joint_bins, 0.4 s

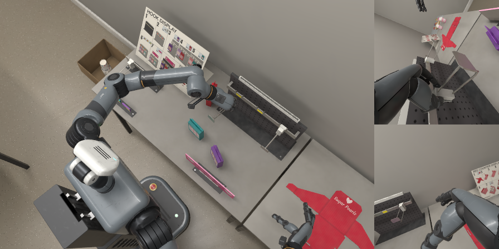R joints -15 54 40 94 -83 68 -161, 480 -473 360, 32 71 -63, 91 -42 -2, 96, tips 17 -13 122, 29 106 123, 6 107 125, -18 107 121. L joints 50 41 -41 86 -113 49 134, 648 16 252, 51 3 -86, -22 97 -10, 8, tips 17 -28 123, 25 -60 125, 6 -45 64, -14 -43 56. Torso joints 695. Base. Camera 176 -340 1584, 19 29 -94, 76 -65 -5

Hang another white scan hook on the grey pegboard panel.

128 128 128 128 128 128 128 255 128 128 128 128 128 128 128 128 128 128 128 128 165 84 119 88 90 130 165 0 128 128 128 128 128 128 128 128 128 128 128 128 128 128 128 128
